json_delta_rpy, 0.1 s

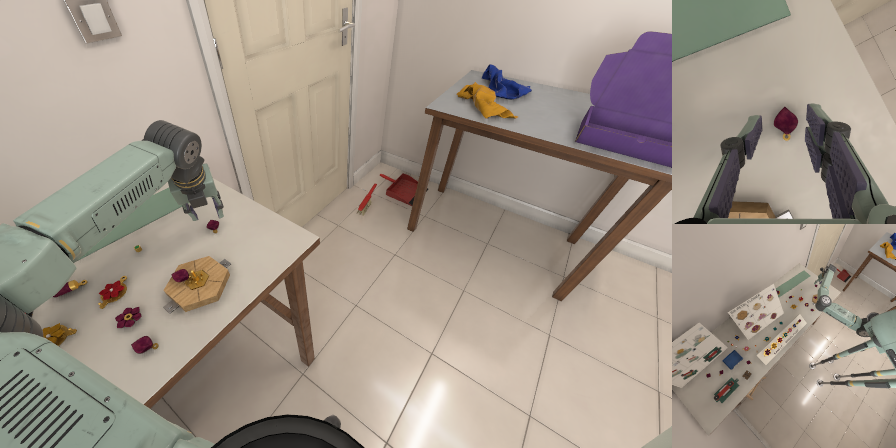R 872 49 63, 36 1 -93, 5 -100 0, 47. Base. Camera 232 -32 568, 66 -28 -70, -39 -92 0

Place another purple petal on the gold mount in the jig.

{"arm": {"position": {"x": 0.7, "y": -0.6, "z": -2.1}}}
